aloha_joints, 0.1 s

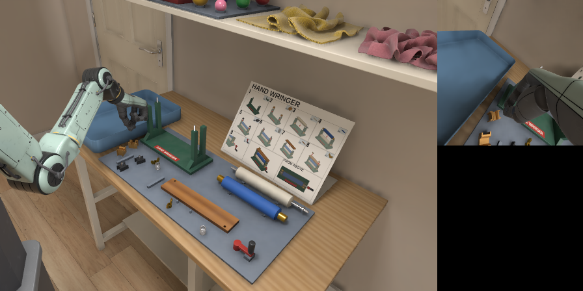R joints 30 17 98 -16 -81 25, 584 -337 107, 2 0 -100, 54 -84 1, 0, tips 19 46 149, 23 60 150, 8 52 87, -13 49 77. Torso joints 727. Base. Camera -455 -267 713, 77 -32 -56, -34 -94 6
[0.526, 0.305, 1.703, -0.280, -1.409, 0.444, 0.00, 0.019, 0.046, 0.149, 0.023, 0.060, 0.150, 0.008, 0.052, 0.087, -0.013, 0.049, 0.077, 0.727, 0.000, 0.000, 0.000]

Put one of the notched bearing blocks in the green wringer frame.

[0.532, 0.301, 1.701, -0.262, -1.394, 0.407, 0.00, 0.019, 0.047, 0.148, 0.023, 0.064, 0.151, 0.008, 0.052, 0.086, -0.013, 0.049, 0.076, 0.727, 0.000, 0.000, 0.000]
